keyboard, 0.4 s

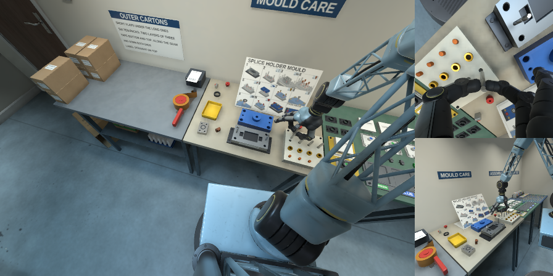R 465 712 463, -2 100 3, -54 -4 84, 5, tips 0 -17 157, 30 108 169, 0 11 159, -30 108 169. Base. Camera 788, 0 86 52, 100 0 0

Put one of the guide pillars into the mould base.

> a73 r19 w19 x5 index 0 -9 5 ring 0 -9 5
